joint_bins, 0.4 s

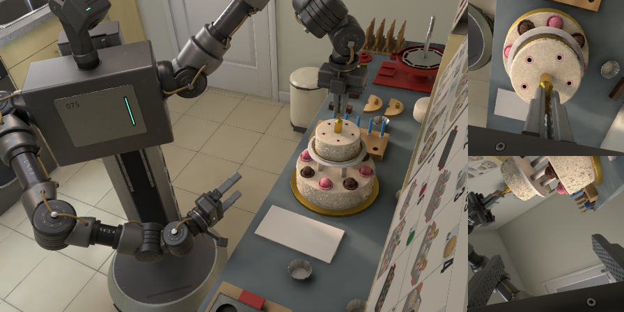R joints 69 -13 -111 66 25 40 -170, 364 320 961, -48 86 18, -36 0 -93, 110. L joints 1 136 -14 98 -68 43 60, 335 621 1120, 0 0 -100, 65 76 0, 5. Torso joints 672. Base. Camera 1135 226 1758, -74 10 -66, 22 97 -10

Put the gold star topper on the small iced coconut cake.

128 128 128 128 128 128 128 255 128 128 128 128 128 128 128 50 128 128 128 128
